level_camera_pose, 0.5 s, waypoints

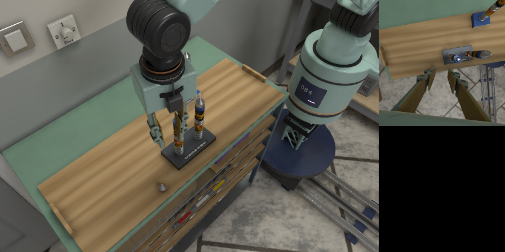R -50 636 446, 1 100 1, 90 -1 44, 42. Camera 858, 0 80 60, 100 0 0
R488659362501600501590499544042

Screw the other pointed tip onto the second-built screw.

R483670353500600500534500594042
